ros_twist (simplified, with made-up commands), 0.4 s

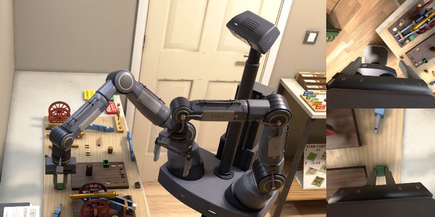R 508 -444 24, 0 0 -100, 71 -70 0, 23. L 372 -65 251, 0 0 -100, 0 -100 0, 110. Base. Camera 1512 482 1208, -76 -41 -50, -54 83 14

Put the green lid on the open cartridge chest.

right_twist: {linear: {x: -0.031, y: 0.007, z: 0.096}, angular: {x: 0.00, y: 0.00, z: 0.00}}
right_gripper: {position: 0.000}
left_twist: {linear: {x: 0.000, y: 0.000, z: 0.000}, angular: {x: 0.00, y: 0.00, z: 0.00}}
left_gripper: {position: 0.110}
cmd_vel: {linear: {x: 0.000, y: 0.000}, angular: {z: 0.000}}
